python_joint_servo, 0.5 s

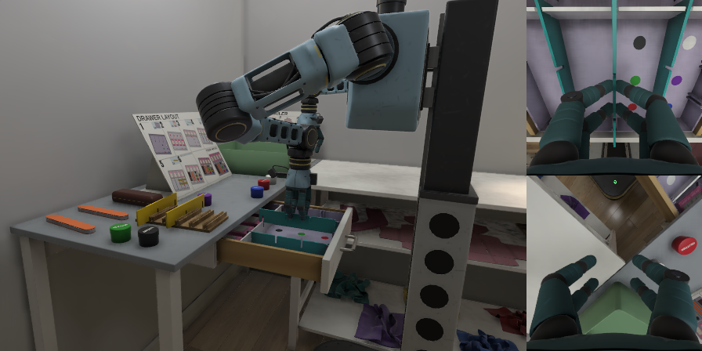R joints 61 88 -70 133 83 -84 -3, 342 -314 219, 0 0 -100, 66 75 0, 46, tips 19 -31 131, 19 32 131, -19 31 131, -19 -31 131. L joints 64 24 -108 123 54 -81 -161, 247 31 79, 1 0 -100, 7 -100 0, 0, tips 19 7 130, 19 -6 130, -19 -6 130, -19 7 130. Torso joints 699. Base. Camera -50 875 384, 42 -88 -21, -90 -44 2
right.servo_j([1.061, 1.527, -1.221, 2.323, 1.443, -1.470, -0.049])
right.gripper.move(0.046)
right.move_thumb(0.019, -0.031, 0.131)
right.move_index(0.019, 0.032, 0.131)
right.move_middle(-0.019, 0.031, 0.131)
right.move_ring(-0.019, -0.031, 0.131)
left.servo_j([1.120, 0.425, -1.882, 2.148, 0.942, -1.417, -2.803])
left.gripper.move(0.000)
left.move_thumb(0.019, 0.007, 0.130)
left.move_index(0.019, -0.006, 0.130)
left.move_middle(-0.019, -0.006, 0.130)
left.move_ring(-0.019, 0.007, 0.130)
torso.move(0.699)
base.move(0.000, 0.000, 0.000)

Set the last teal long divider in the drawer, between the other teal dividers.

right.move_middle(-0.019, 0.032, 0.131)
right.move_ring(-0.019, -0.032, 0.131)
left.servo_j([1.099, 0.417, -1.904, 2.114, 0.913, -1.390, -2.808])
left.move_thumb(0.019, -0.017, 0.115)
left.move_index(0.019, 0.030, 0.101)
left.move_middle(-0.019, 0.030, 0.101)
left.move_ring(-0.019, -0.029, 0.101)
